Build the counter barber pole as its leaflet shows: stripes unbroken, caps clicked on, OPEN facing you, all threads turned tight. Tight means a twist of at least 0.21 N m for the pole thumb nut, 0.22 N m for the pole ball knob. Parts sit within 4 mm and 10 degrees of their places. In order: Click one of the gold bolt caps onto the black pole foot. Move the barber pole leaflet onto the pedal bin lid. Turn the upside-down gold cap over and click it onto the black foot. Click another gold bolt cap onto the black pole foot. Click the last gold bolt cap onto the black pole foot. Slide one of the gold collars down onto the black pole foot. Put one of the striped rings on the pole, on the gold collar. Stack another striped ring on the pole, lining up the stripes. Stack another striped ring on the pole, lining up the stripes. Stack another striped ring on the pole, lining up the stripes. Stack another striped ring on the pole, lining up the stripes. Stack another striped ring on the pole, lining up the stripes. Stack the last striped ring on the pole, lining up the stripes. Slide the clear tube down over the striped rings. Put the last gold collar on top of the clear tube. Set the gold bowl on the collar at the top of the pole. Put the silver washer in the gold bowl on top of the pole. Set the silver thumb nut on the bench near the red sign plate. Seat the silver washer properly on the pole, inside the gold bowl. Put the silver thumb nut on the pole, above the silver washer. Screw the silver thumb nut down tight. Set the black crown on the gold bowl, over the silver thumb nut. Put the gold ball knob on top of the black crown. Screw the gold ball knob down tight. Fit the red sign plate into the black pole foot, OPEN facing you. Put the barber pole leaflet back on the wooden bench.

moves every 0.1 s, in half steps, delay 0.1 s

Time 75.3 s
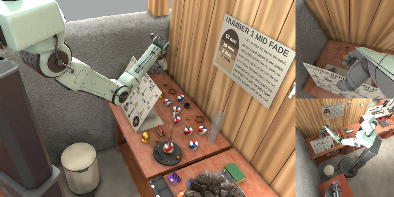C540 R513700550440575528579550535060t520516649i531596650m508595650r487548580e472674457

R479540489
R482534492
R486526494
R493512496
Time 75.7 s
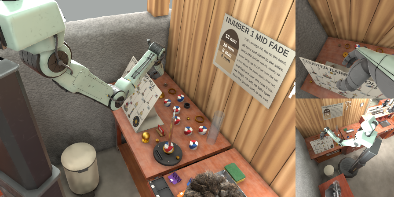C540 R509707549440575528579550535060t520516649i531596650m508595650r487548580e469677454

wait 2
R500502500t500502500i500498500m500498500
Rt500505500i500495500m500495500
hold
Rt500505500i500495500m500495500
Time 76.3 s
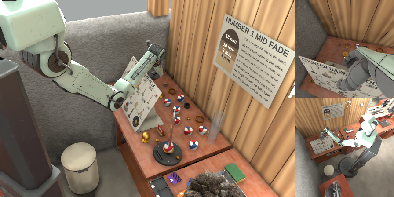C540 R509708548440575528579550535056t520518649i531593650m508593650r487548579e468678454

Rt500504500i500496500m500495500
Rt500504500i500496500m500495500
Rt500504500i500496500m500495500
Rt500505500i500496500m500495500
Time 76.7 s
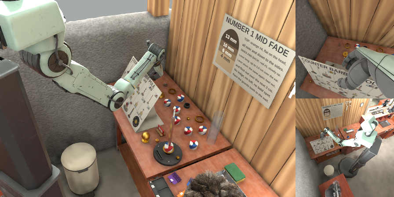C540 R509708548440575528579550535044t520524649i531588650m508587650r487548579e468678454

Rt500505500i500496500m500495500
Rt500505500i500496500m500495500
Rt499505500i500496500m500495500
Rt499505500i500496500m500495500
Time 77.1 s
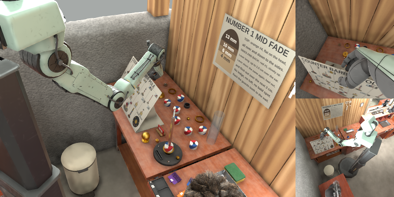C540 R509708548440575528579550535031t520530649i531582650m508579650r487548579e468678454

Rt500505500i500496500m500495500
Rt500505500i500496500m500495500
Rt500505500i500496500m500495500
Rt500505500i500496500m500495500
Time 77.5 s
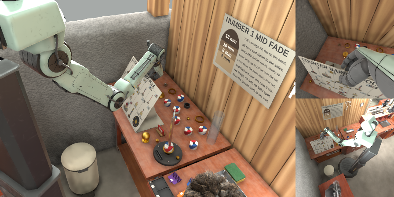C540 R509708548440575528579550535019t520537649i531577650m508573650r487548579e468678454

Rt500505500i500496500m500495500
Rt500506500i500496500m500495500
Rt500506500i500496500m500495500
Rt500506500i500496500m500495500
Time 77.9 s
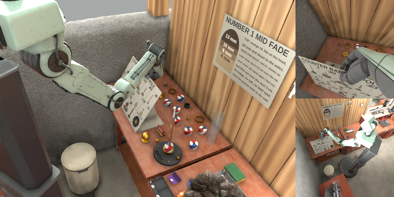C540 R509708548440575528579550535007t520543649i531572650m508567650r487548579e468678454

Rt500501499i500495500m500496500
Rt500500499i500495500m500499500
Ri500495500m500500499
Ri500495500
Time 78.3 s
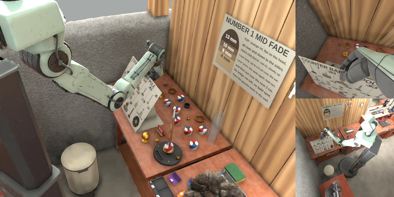C540 R509708548440575528579550535002t520544649i531567650m508564651r487548579e468678454

Rt501509498i499498499m500495498r499500500
Rt502518494i498495497m499491496r500500497
Rt502524491i498492495m499488494
Rt502522491i498492496r500500496
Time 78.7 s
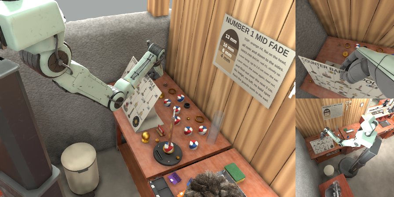C540 R509708548440575528579550535000t520546648i530563649m508563650r487548577e468678454

R499500499r500500497
R492496497501500499500t502521492r500500497
R483490494503500494500r500501497
R476484489505500490500r500501497
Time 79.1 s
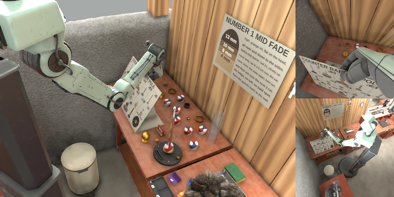C540 R507708548441576528580549536000t520547648i530564649m508563650r487548573e466679452

R473484489506500489500t502518494i499493498m499490496r500501497
R472484488506500489500t501514495i499495498m499492496r500501497
R474484486505500490500t501515495i499494498m499491496
R468484486505500487500t501518493i499493497m499490495r500501498
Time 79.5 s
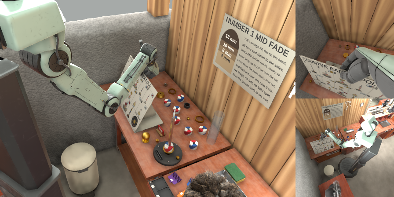C540 R502704545448579532584540537000t520547648i530564649m508563650r487550569e460684448

R464484485506500486500t502520492i499492496m499489494r500502499
R460484483506498486500t502521492m499488494
R462484483506498486500
R468478486506500489500i498492497
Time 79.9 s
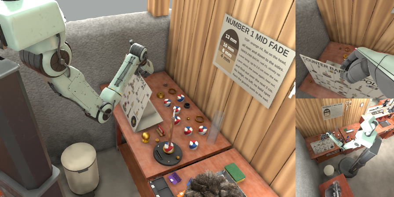C540 R495702542456583535587530539000t520547648i531564649m509563650r487552568e454688443

R476470489504500493500
R486458494
R497454497500500500500
R501458499
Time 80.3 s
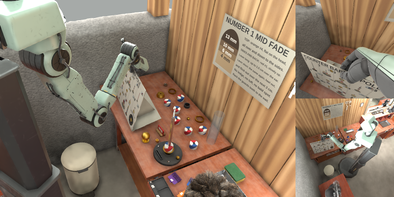C540 R490695540462584538589523540000t520547648i531564649m510563650r487552568e450690441

R501468501
R500484500
R500494500
hold
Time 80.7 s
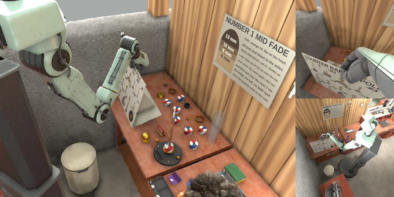C540 R490689540462584537589523540000t520547648i531564649m510563650r487552568e452688444

hold
R485494495
R468492492500502500500
R445494485
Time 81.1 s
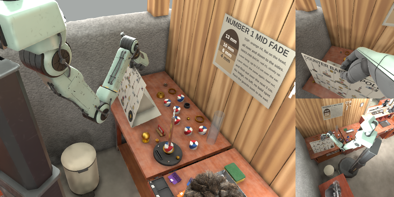C540 R488688540462584538589523540000t520547648i531564649m510563650r487552568e450689443

R426500479500502500500
R416506474500500500500
R415510473500496500500
R416514472
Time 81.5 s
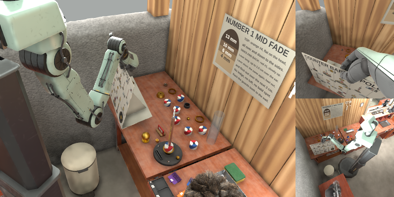C540 R472689535463585538590522539000t520547648i531564649m510562650r487552568e441693436

R416518472500494503500
R415520470500492503500
R415522470499492501500
R416522472499492501500
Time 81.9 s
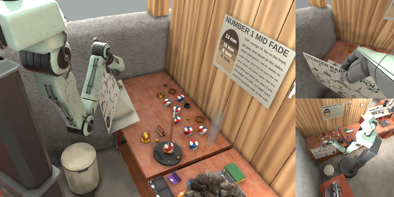C540 R455693529461584537588522542000t520547648i531564649m510562650r487552568e435696429

R416522472499492501500
R419526472500492500500
R420530470501490501500
R422534472500490503500
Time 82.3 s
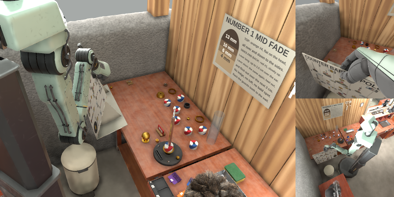C540 R437698523460585535586522547000t520547648i531564649m510562650r487552568e430698418

R424540475500488503500
R427548478500484503500
R433554478499484501500
R438560481500482500500
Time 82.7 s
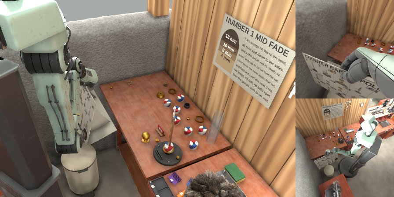C540 R419707517456584531581522554000t520547648i531564649m510562650r487552568e429699406

R444568484501480501500
R451574486500480503500
R459578489500478503500i498493498m497488494
R466582493501476501500
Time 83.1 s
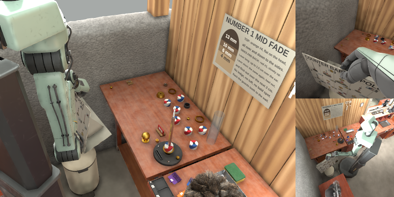C540 R405725513452585523571523567000t520547648i531564649m509562650r487552568e431698396

R473586495500476500500
R479588498500476500500
R483588499501476501500i499492496m500490494
R484588501501478501500
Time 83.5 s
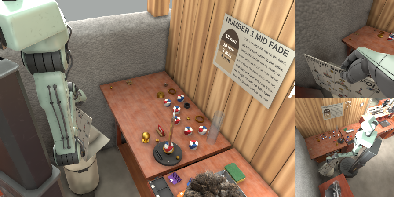C540 R399744511448585513557523579000t520547648i530565650m507562650r487552568e432698393

R484590501500478500500
R483590502500476500500
R484586501501478501500t501521492i498493498m498488494
R490580501501484501500
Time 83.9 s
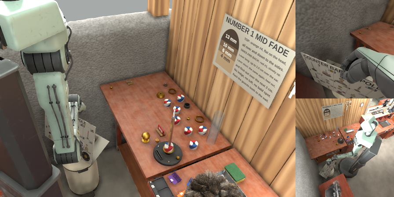C540 R395762511447585505544523587000t520547648i531564649m509563650r487552568e431698396

R493574501501488499500
R499566501501494499500
R501558501
R503544503
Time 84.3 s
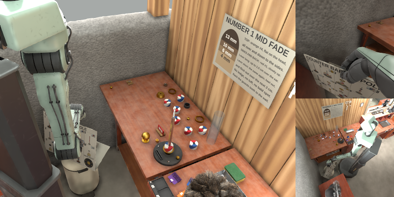C540 R393781511446584500535522591000t520547648i530565650m507562650r487552568e430699402

R501530501500500500500
R503514500
hold
hold
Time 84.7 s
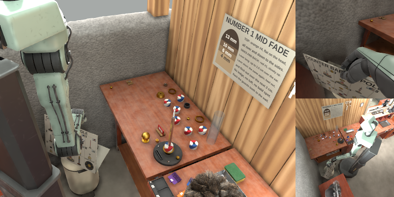C540 R393786511446584500535522591000t520547648i530565650m507562650r487552568e429699404

R500498500
hold
R500504500
R500508500
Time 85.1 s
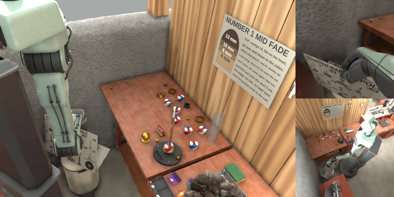C540 R393787511446584500535522591000t520547648i530565650m507562650r487552568e429699404

R500510500
R500508500t500521492i499492497m500490495
R500510500
R500510500
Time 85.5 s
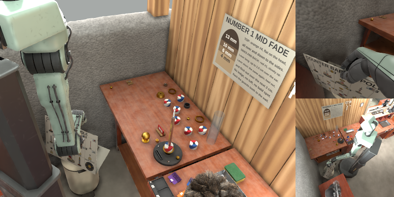C540 R393789511446584500535522591000t520547648i530565650m507562650r487552568e429699405

R500508500
R500510500
R500510500
R501508501500502500500
